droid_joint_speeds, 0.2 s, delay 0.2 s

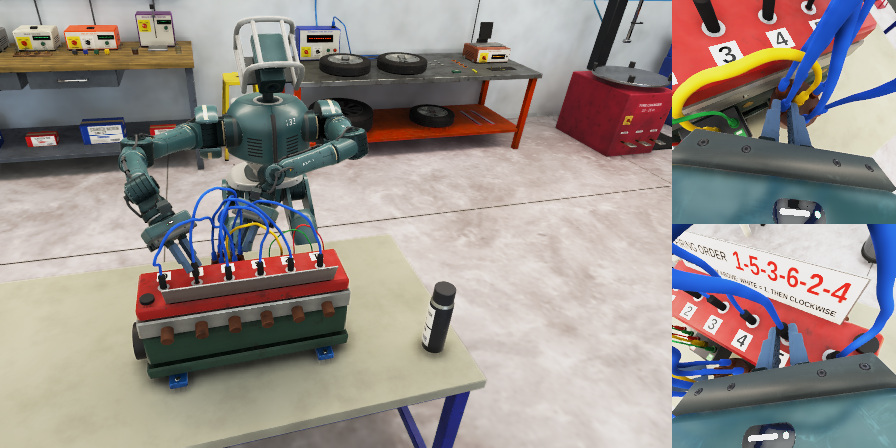R joints 102 40 -97 51 119 -56 -32, 709 -287 275, 58 44 -69, 60 -80 -1, 13. L joints 101 0 -99 72 76 -47 45, 583 -162 221, 53 -48 -70, -62 -78 6, 11. Torso joints 232. Base. Camera 1608 -229 954, -80 25 -54, 27 96 5

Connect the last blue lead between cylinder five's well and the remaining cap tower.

[-0.07, 0.00, -0.01, 0.01, -0.04, 0.04, -0.01, 1.00, -0.04, -0.04, 0.00, -0.08, 0.06, -0.03, -0.08, 1.00, 0.000, 0.000, 0.000, 0.00]
